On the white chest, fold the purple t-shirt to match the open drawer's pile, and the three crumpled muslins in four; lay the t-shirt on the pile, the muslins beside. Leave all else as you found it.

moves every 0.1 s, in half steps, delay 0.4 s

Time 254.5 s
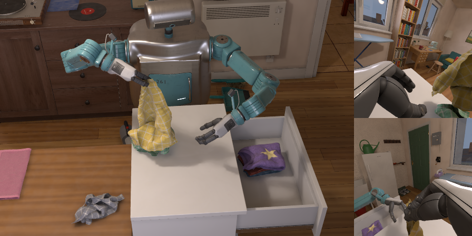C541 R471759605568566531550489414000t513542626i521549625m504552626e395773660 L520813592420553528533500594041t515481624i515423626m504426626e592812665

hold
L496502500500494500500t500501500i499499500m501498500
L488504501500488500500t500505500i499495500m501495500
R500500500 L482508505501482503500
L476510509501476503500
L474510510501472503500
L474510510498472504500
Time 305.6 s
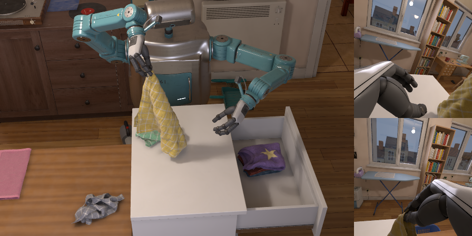C541 R474749602543581461454483413000t514539625i521550625m504549625e408746676 L535810600414551496495500600039t515480624i521426625m504426625e613804686

R504502502497526497500 L488498501501492503500
R503500503497528497500 L489498504501494503500
R502500505497528497500 L491496505499494502500
R503500503497528497500 L491496505500492500500
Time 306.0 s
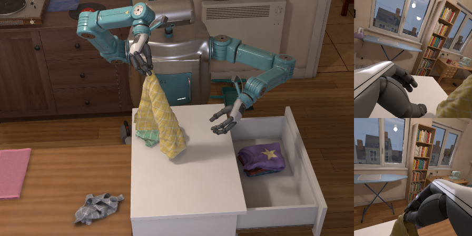C541 R474749602537580452437483424000t515539625i521550625m504548625e413744677 L532809601414550492491501600039t515480624i521426625m504426625e613803686

R502500501497526497500 L492498503500492500500
R501500503497526497500 L491498505499494502500
R503502503495528496500 L491498505499494502500
R503500503495528496500 L491498505499492502500
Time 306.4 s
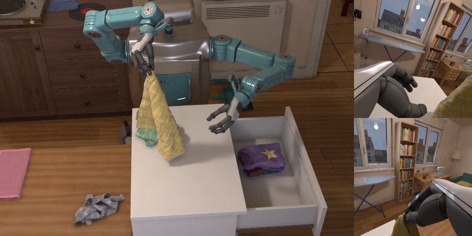C541 R474749603529578444423484439000t515539625i521550625m504548625e419743677 L530809601413549488486500599039t515480624i521426625m504426625e613803686

R503500503496528498500 L494498504500492500500
R501500503496526498500 L494498504500494500500
R502502501497522497500 L496498505500494500500
R502502501499516497500
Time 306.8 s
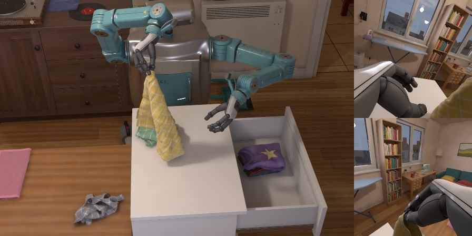C541 R474749603520576438413485453000t515539625i521550625m504548625e427742677 L529808602414548484482500598039t515480624i521426625m504426625e613802687

L497500501
hold
hold
hold
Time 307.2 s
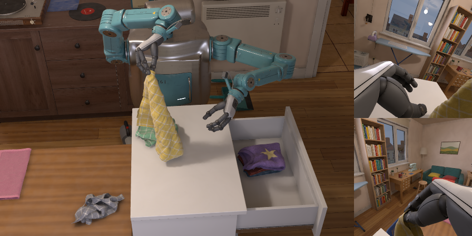C541 R474749603509573433405486473000t515539625i521550625m504548625e435742677 L527808602415548479476500597039t515480624i521426625m504426625e613802686

hold
hold
R491500500e492494508 L498500504
R481502503 L498500505
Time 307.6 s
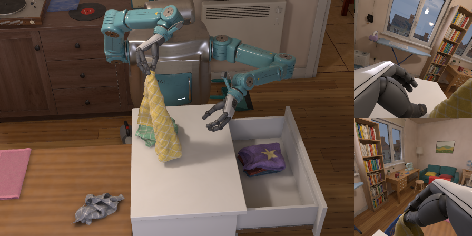C541 R474749603507573432404487476000t515539625i521550625m504548625e437743676 L527808603415548478475500597039t515480624i521426625m504426625e613802686

R468502508 L491498509
R460504511 L488500512
R457504514 L485500515
R460506515 L485500515
R462506516 L482500516
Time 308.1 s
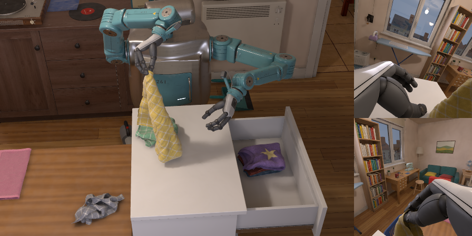C541 R472749604507573432404487476000t515539625i521550625m504548625e435742677 L527807603415548478475500597039t515480624i521426625m504426625e613802686

R464506517 L479500517
R464504517 L477500518
R466504518 L477500518500502500500
R469506521e465496515 L477500518500508500500e497492497
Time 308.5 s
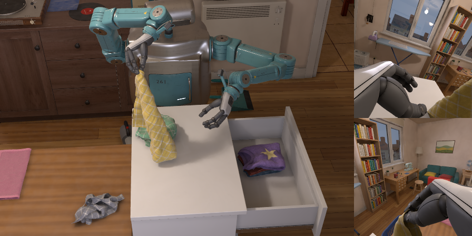C541 R463750606507573432404487476000t515539625i521550625m504548625e425741678 L523807606415548478475500597039t515480624i521426625m504426625e613802686

R470506524e466496518 L474500519501512498500
R471506526e466498518 L471500522501516498500
R471508526 L466500522501516498500
R473506527 L466500522501516498500
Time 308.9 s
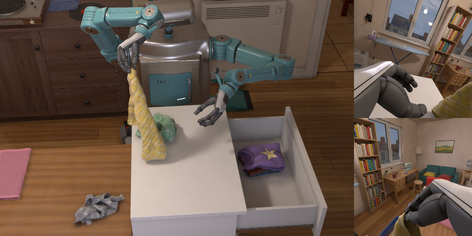C541 R456751610507573432404487476000t515539625i521550625m504548625e417741680 L519808610415548479476500597039t515480624i521426625m504426625e612803685

R475506531 L463500523502516496500
R480504526 L470500519501514498500
R486504518 L478500514501510498500
R493502510 L488500508
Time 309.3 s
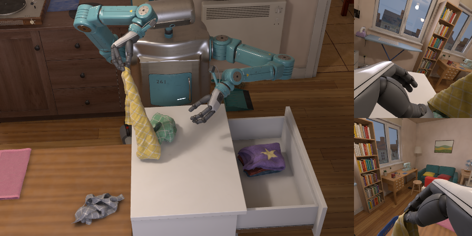C541 R450753615507573432404487476000t515539625i521550625m504548625e409740684 L513808614414549487486500599039t515480624i521426625m504426625e611801683

hold
hold
hold
hold
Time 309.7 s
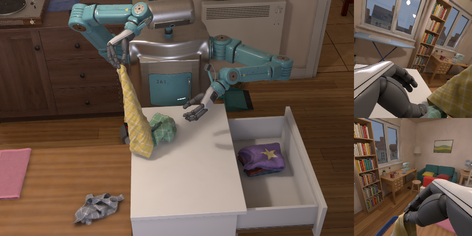C541 R446754620507573432404487476000t515539625i521550625m504548625e403741686 L507808619414550496495500600039t515480624i521426625m504426625e609801681

hold
hold
hold
hold
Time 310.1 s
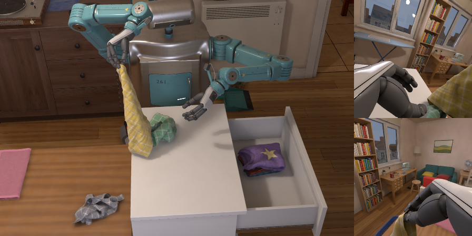C541 R446754621507573432404487476000t515539625i521550625m504548625e403741687 L506808619414551497496500600039t515480624i521426625m504426625e609801680

hold
hold
hold
hold
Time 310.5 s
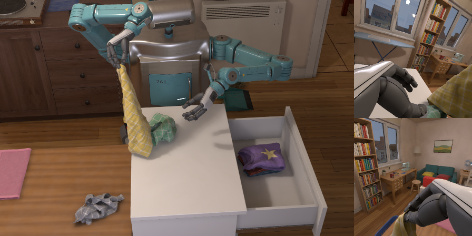C541 R446754621507573432404487476000t515539625i521550625m504548625e403741687 L506808619414551497496500600039t515480624i521426625m504426625e609801680

R498492504
R497484507
R493474510
R492468512
R490464513
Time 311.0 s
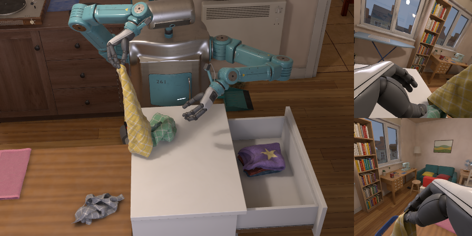C541 R446754621507573432404487476000t515539625i521550625m504548625e403741687 L506808619414551497496500600039t515480624i521426625m504426625e609801680

R489464515
R491464516
R492466514e504488519
R492472512
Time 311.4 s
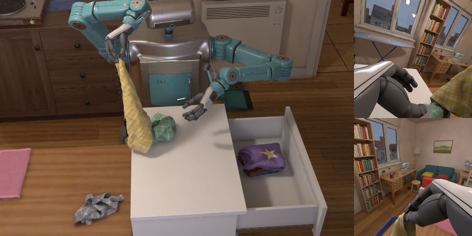C541 R444748623507573432404487476000t515539625i521550625m504548625e403740688 L506808619414550497496500600039t515480624i521426625m504426625e609801680

R494480508
R496490505
R500496500
hold
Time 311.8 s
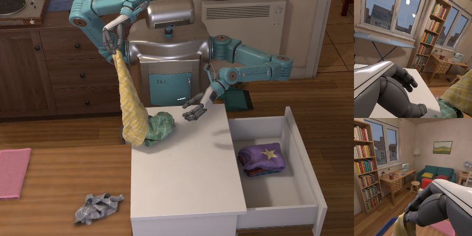C541 R442741626507573432404487476000t515539625i521550625m504548625e403738692 L506807619414550497496500600039t515480624i521426625m504426625e609801680

R500500500
hold
hold
hold
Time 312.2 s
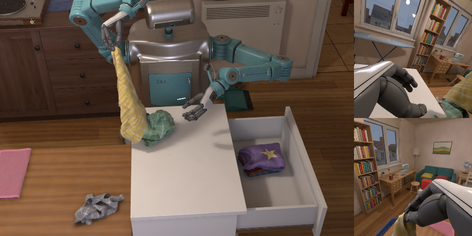C541 R442739627507573432404487476000t515539625i521550625m504548625e404737693 L506808619414551497496500600039t515480624i521426625m504426625e609801680

hold
hold
hold
hold
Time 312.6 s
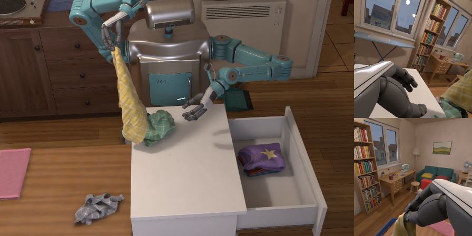C541 R442739627507573432404487476000t515539625i521550625m504548625e404737693 L506808619414551497496500600039t515480624i521426625m504426625e609801680

hold
hold
R510502493 L507500503498496499500t500505500i500496500m500496500
R519506487500498500500 L515498505498492499500i500495500m500495500
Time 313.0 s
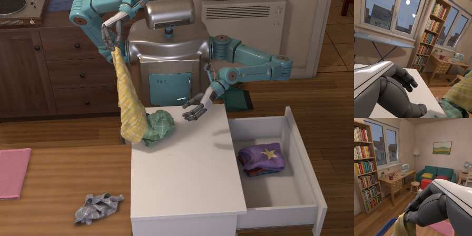C541 R442739627507573432404487476000t515539625i521550625m504548625e404737693 L506808619414551497496500600039t515480624i521426625m504426625e609801680

R529508478500496500500 L525496507501488498500
R536510472500496500500 L528496510501484498500t500502500
R540512470500496500500 L530496511501482498500
R542514470498494499500 L529498509501482498500
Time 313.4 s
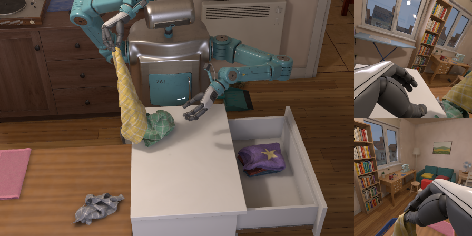C541 R443739626507573433404487476000t515539625i521550625m504548625e404737693 L507807619414551495494500600044t515482624i521424625m504424625e609801681

R540514470498494499500 L527498508501482498500
R538512469500494500500 L525498509502482496500
R540512470 L523498508502482496500
R542512470500496500500 L519498506499482497500
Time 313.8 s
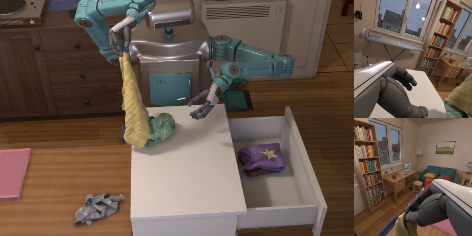C541 R449741621508574433404487474000t515539625i521550625m504548625e410737689 L512807621415552486484500599049t515485624i521421625m504421626e612800685

R541512468500494500500e535504485 L515498505499482497500
R539512467498494499500e533504486 L514498504501482498500
R538512469498494499500 L509500504502482496500
R538512469500492500500 L505500502501482498500
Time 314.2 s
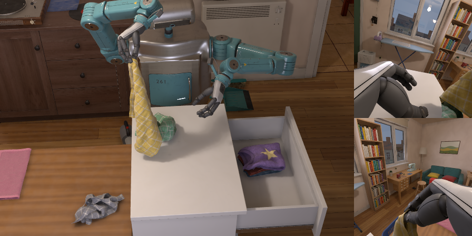C541 R459744614511574433406487470000t515539625i521550625m504548625e416738684 L519806622419553474469500595049t515485624i521421625m504421626e614800688

R538512469500492500500 L504502502501484498500e490488487
R539512467500492500500 L504500500501482498500
R541512468500492500500 L504500500501482498500
R539512467498492499500 L503500499501482498500
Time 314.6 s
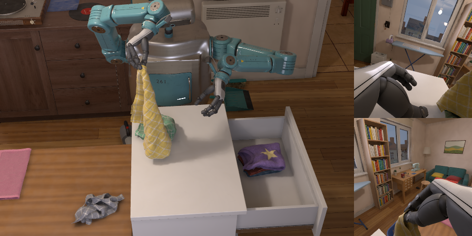C541 R466746608514573433407487466000t515539625i521550625m504548625e423740680 L521806622424555465458500591049t515485624i521421625m504421626e613799687

R538510469498490499500 L503502499503482499500
R538510469500490500500 L503502499501484498500
R539512467500492500500 L501504498501484498500
R539512467498492499500 L502504496501482498500
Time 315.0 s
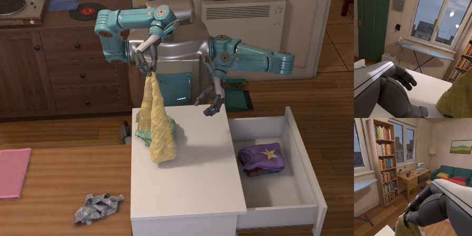C541 R476749600518574435409487460000t515539625i521550625m504548625e430742676 L523806622430556455446500584049t515485624i521421625m504421626e611797684

R539512467498492499500 L500502496501482498500
R536510468500492500500e536530479 L500502496501482498500
R531508474500492500500e531530479 L500502496500486500500
R522506481e522522486 L500502496500490500500
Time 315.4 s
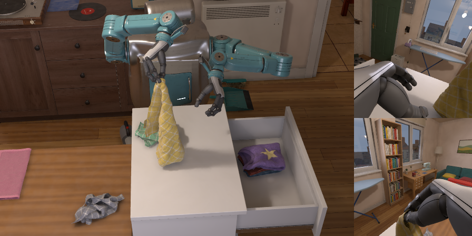C541 R484752593522574436412487455000t514539625i521550625m504548625e438746673 L523807622437557447436500577049t515485624i521421625m504421626e607795679

R511502490e513512495
R503500497
hold
hold
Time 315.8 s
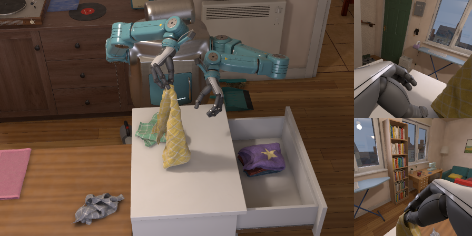C541 R491754587526574437414487450000t514539625i521550625m504548625e445751669 L524807620444557440427500569049t515485624i521421625m504421626e603794674

hold
R500500500500498500500
hold
R500500500
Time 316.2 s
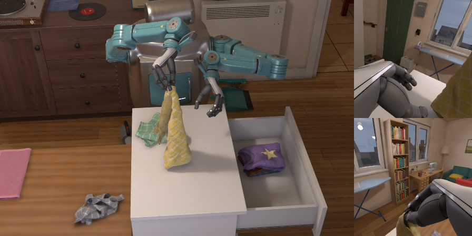C541 R492754586526573437414487450000t514539625i521550625m504548625e447753668 L524807620445557440427500568049t515485624i521421625m504421626e602794673

hold
hold
hold
hold
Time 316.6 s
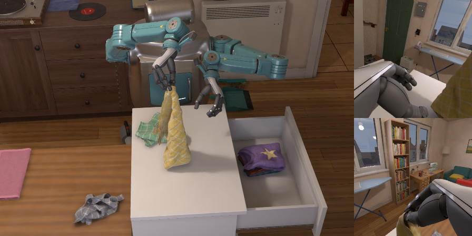C541 R492754586526573437415487449000t514539625i521550625m504548625e447753668 L524807620445557440427500568049t515485624i521421625m504421626e602794673

hold
hold
L486496502504502495500t500497500i500503500m500503500
L470490504507506490500t500494500i500505500m500505500
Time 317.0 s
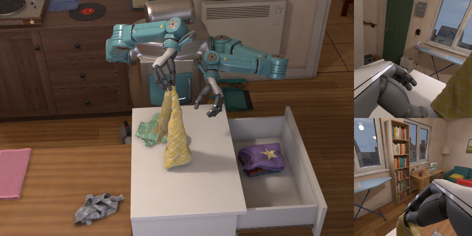C541 R492754586526573437415487449000t514539625i521550625m504548625e447753668 L524807620445557440427500568049t515485624i521421625m504421626e602794673

L450484504510512483500t500495500m500505500e455464469
L437480503513516480500i500501500m500501500e441456465
L433480503514516478500t500494499i499504499m500502499e438454466
L434480501514516478500t500499500i500501500m500501500
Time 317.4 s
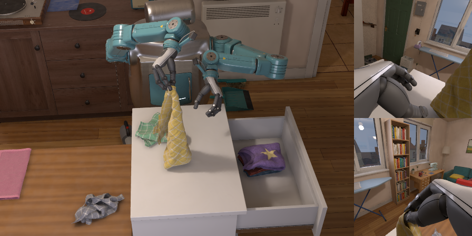C541 R492754586526573437415487449000t514539625i521550625m504548625e447753668 L523807620445559441427501568048t515485624i521422625m504421626e601793672

L435482498515516476500t500496500i500503500m500503500
L436486496515518476500t500502501i500499501m500501501
L436490496512518477500t500502500
L437490494511516476500m500499500
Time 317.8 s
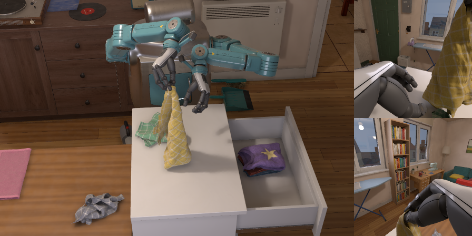C541 R492754586526573437415487449000t514539625i521550625m504548625e447753668 L511804621449571452434504575039t515479624i521426625m504425625e590785665

L435492489510516474500
L431494482508518473500
L429496477507518475500e423472496
L433494473507518475500e418478498
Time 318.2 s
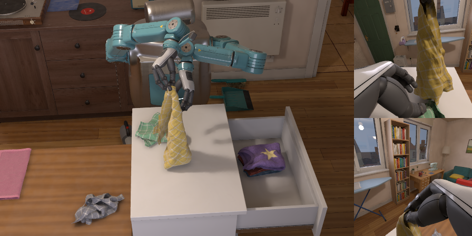C541 R492754586526573437415487449000t514539625i521550625m504548625e447752668 L496801621458585467446506584037t515479624i521427626m504427626e575778660

L442494468507516475500e425484502
L452498465507518475500
L469500462505518474500
L483502460504518476500e458494505
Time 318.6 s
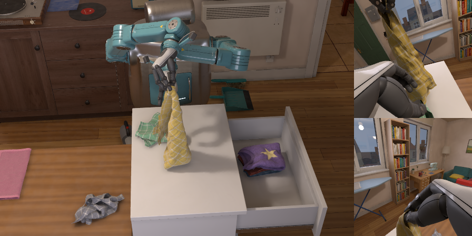C541 R492754586526573437415487449000t514539625i521550625m504548625e447753668 L482800618473593477459510591038t515480624i521426626m504426625e559773658

L493512451502518477500e470498504
L498522445500516480500e478506501
L500526450500514485500e482514496
L500522461500510489500
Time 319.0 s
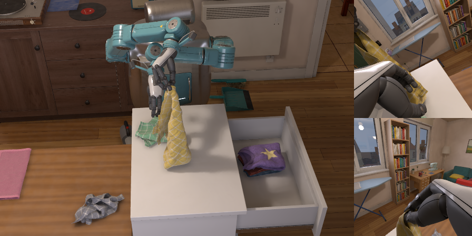C541 R492754586526573437415487449000t514539625i521550625m504548625e447753668 L474800611489598485473512596038t515480624i521426626m504426625e544771658

L501512478499506493500
hold
hold
hold
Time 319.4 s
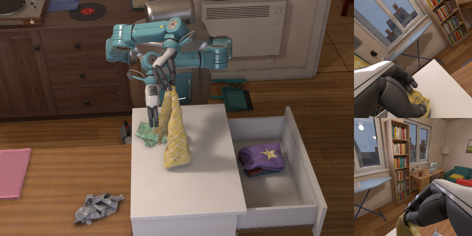C541 R492754586526573437415487449000t514539625i521550625m504548625e447752668 L474804600501599487485513598038t515480624i521426626m504426625e538771659

hold
hold
hold
hold
hold
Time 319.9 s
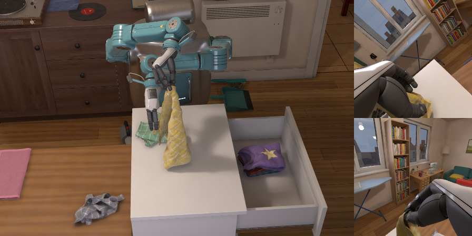C541 R492754586526573437415487449000t514539625i521550625m504548625e447752668 L474805599503599486487514598038t515480624i521426626m504426625e537773658

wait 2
L503506499
L504512500
L508520501
L509526500
L511528500
L511528500
L509524500
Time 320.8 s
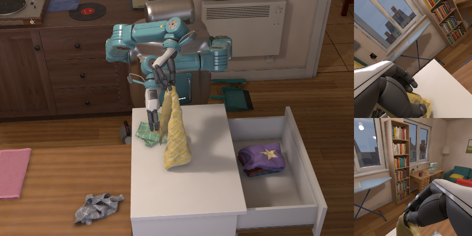C541 R492754586526573437415487449000t514539625i521550625m504548625e447752668 L475807599503599486487514598038t515480624i521426626m504426625e538773658

L506516501
L504508502
hold
hold
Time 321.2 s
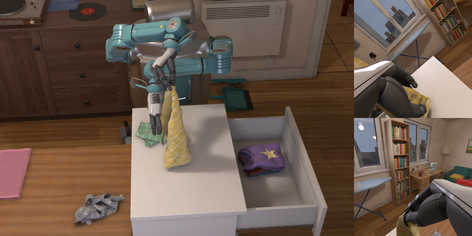C541 R492754586526573437415487449000t514539625i521550625m504548625e447752668 L476811599503599486487514598038t515480624i521426626m504426625e541776656

hold
Lt500497500i500504500m500504500
Lt500495500i500506500m500505500
Li500506500m500505500
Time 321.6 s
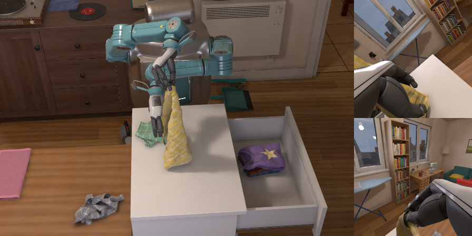C541 R492754586526573437415487449000t514539625i521550625m504548625e447752668 L478814599503599486487514598038t515480624i521426626m504426625e542777656

Lt500496500i500506500m500505500
Lt500497500i500506500m500505500
Lt500497500i500506500m500505500
Lt500496500i500506500m500506500
Lt500496500i500506500m500506500
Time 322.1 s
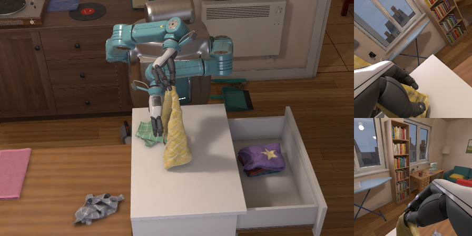C541 R492754586526573437415487449000t514539625i521550625m504548625e447752668 L478814599503599486487514598028t515475624i521432626m504432625e542777656

Lt500496500i500506500m500506500
Lt500496500i500507499m500506499
Lt500496500i500507499m500506499
Lt500496500i500506500m500505500
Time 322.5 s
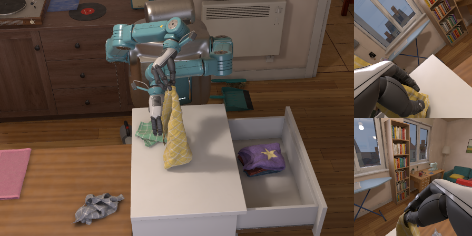C541 R492754586526573437415487449000t514539625i521550625m504548625e447752668 L478814599503599486487514598018t515472624i521440626m504438626e542777656

Lt500496500i500504500m500504500
Lt500496500i500505499m500504500
Lt499495500m500505500
Lt499495500m500505500
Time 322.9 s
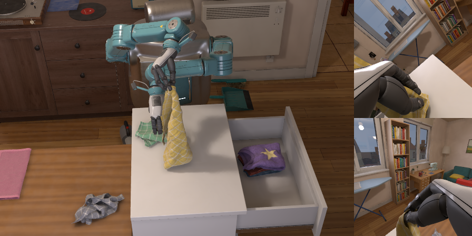C541 R492754586526573437415487449000t514539625i521550625m504548625e447752668 L478814599503599486487514598005t516467624i521448625m504446625e542777656

Lt500494500
Lt500493500
Lt500492499
Lt501493498i499504499m500503499
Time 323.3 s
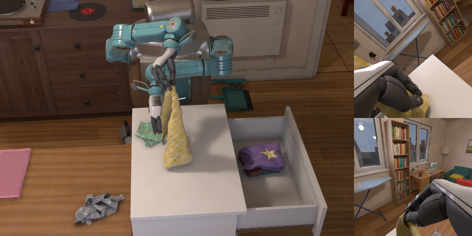C541 R492754586526573437415487449000t514539625i521550625m504548625e447752668 L478814599503599486487514598000t515464625i521451625m504451625e542777656

Lt501491497i499506498m500504498
hold
hold
hold
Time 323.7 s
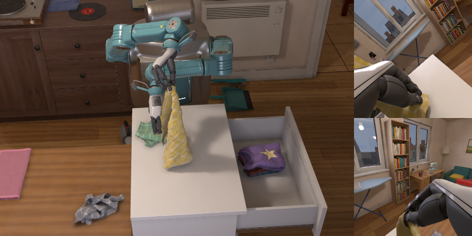C541 R492754586526573437415487449000t514539625i521550625m504548625e447752668 L478814599503599486487514598000t515462626i521450626m504452626e542777656

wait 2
R498500499499494502500 L502500505502504501500
R496500498501488503500 L506500511502510501500
R494502499501480503500 L509498519502516501500
R494502499501472503500 L511498525502520501500
R494502499503470503500 L510498526503522499500
R495502498503470503500 L510498526503522499500
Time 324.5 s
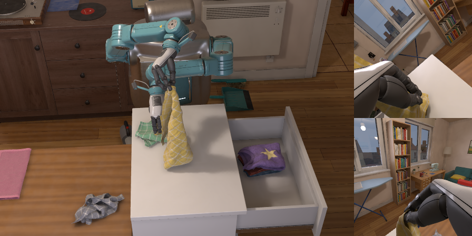C541 R492754586527573438416486447000t514539625i521550625m504548625e446752668 L478814600502599487489514598000t515462626i521451625m504453626e543777656

R497504497500470504500 L512496527503520499500
R497504497500468504500 L514496528503520499500
R496504498502468505500 L512494527503522499500e539496506
R496502498503470503500e465508495 L513492525504522502500e536496507
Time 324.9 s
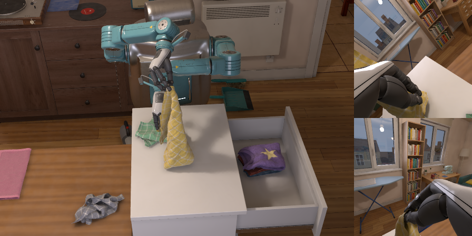C541 R491754586537575445428485432000t514539625i521550625m504548625e436752666 L480814605500599488504512599000t515462626i521451625m504453626e550777656

R497502497501470503500 L513492525504522502500
R497502497501470503500 L513494525503522499500
R499504497502470505500 L513494525503522499500
R499504497500470504500 L512492523503522499500
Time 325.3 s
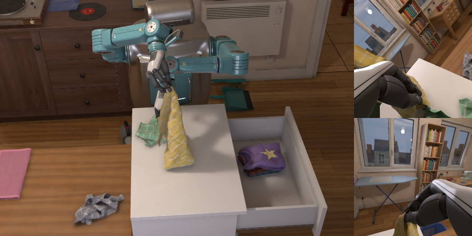C541 R491755586545577454444484419000t514539625i521550625m504549625e427754664 L482813610499599489517511598000t515462626i521451625m504453626e558777656

R501504498496472509500 L514492524503520499500
R503504499490476513500 L514492524503518499500
R504504500486478516500 L514490524503518499500
R507504499486478516500 L514488522503518497500
